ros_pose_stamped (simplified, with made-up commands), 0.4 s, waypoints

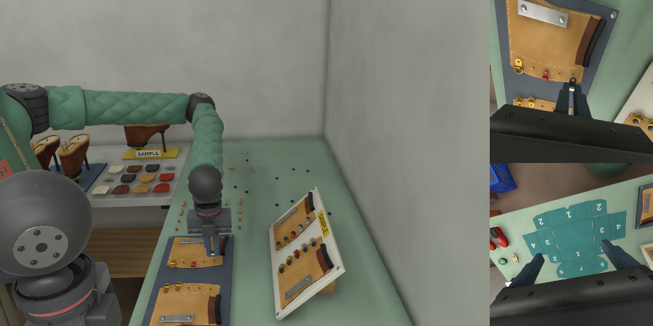R 548 -541 323, 0 0 -100, 0 100 0, 110. L 611 11 61, 0 0 -100, 100 0 0, 9. Base. Camera 734 -809 707, -3 90 -43, 100 1 -4
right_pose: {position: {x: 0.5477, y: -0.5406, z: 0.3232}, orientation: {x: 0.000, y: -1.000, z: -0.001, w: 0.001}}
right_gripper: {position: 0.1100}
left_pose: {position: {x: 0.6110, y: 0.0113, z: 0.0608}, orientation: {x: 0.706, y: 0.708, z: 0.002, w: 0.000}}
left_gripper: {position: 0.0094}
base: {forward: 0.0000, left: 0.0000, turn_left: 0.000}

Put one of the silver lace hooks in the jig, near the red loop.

right_pose: {position: {x: 0.5477, y: -0.5407, z: 0.3232}, orientation: {x: 0.000, y: -1.000, z: 0.000, w: 0.001}}
left_pose: {position: {x: 0.6100, y: 0.0117, z: 0.0530}, orientation: {x: 0.707, y: 0.707, z: 0.002, w: 0.000}}
left_gripper: {position: 0.0000}
